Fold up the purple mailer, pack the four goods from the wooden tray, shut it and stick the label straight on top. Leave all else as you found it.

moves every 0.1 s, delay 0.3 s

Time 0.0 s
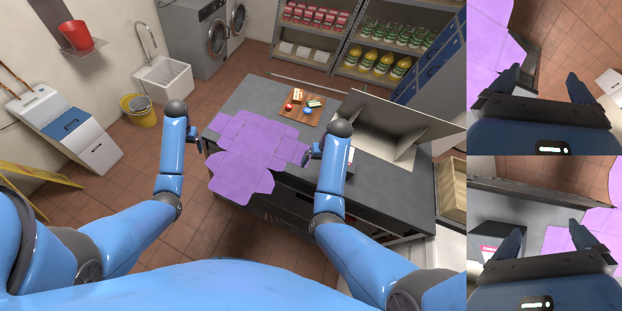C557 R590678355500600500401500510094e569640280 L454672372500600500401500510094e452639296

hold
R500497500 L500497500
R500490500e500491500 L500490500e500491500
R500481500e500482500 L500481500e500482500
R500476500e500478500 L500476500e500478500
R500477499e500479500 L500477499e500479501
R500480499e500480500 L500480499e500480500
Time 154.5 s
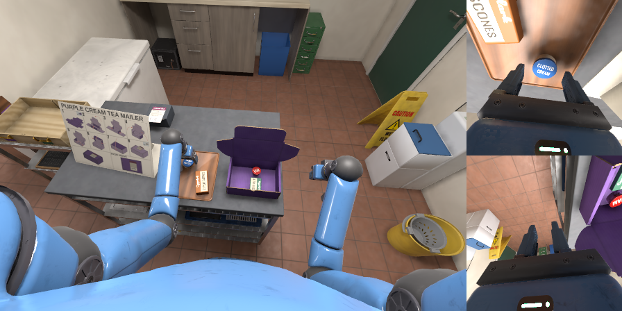C557 R585672339505593537401500512030e560651248 L448699373502598520401500512076e449646281

L500503499
L500501500
L500500500500500500468
hold
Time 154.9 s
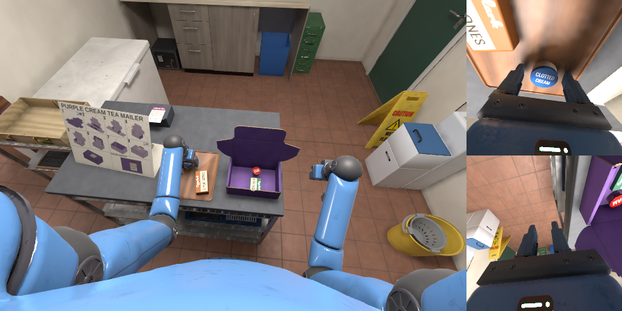C557 R585672339505593537401500512030e560651248 L448703373502598521401500512076e449646281

hold
hold
hold
hold
L500499500
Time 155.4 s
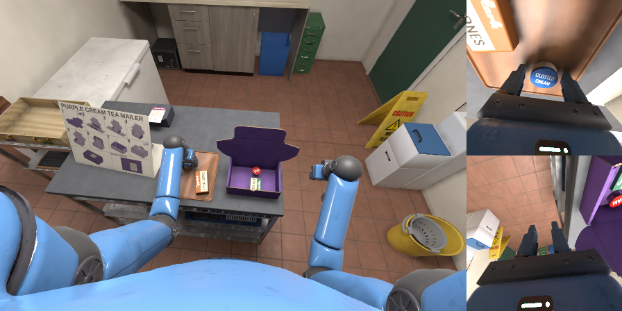C557 R585672339505593537401500512030e560651248 L448703373502598521401500512057e449646281

L500492500
L500483500500500500490
L500473500
L500468500
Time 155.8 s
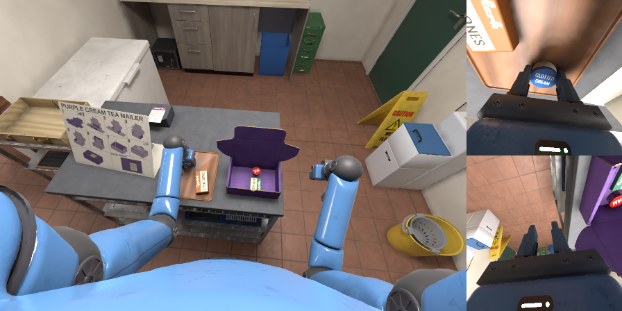C557 R585672339505593537401500512030e560651248 L448702373502598521401500512050e449646281

L501478499
L501492499
L500499500
hold
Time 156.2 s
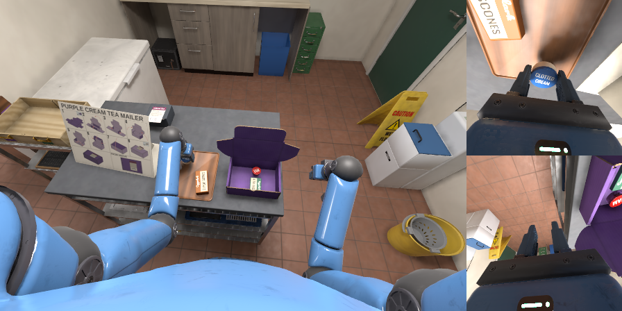C557 R585672339505593538401500512030e560651248 L448691373502598521401500512050e449645282

hold
hold
L515494491501513500500
L530488482501527499500
L540484475500532499500
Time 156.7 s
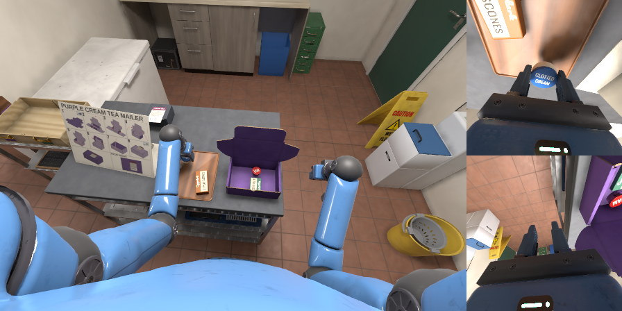C557 R585672339505593537401500512030e560651248 L448691373502598520401500512050e449645282

L545482472500532499500
L547482471501531498500
L547484472500531498500
L550487477500532498500
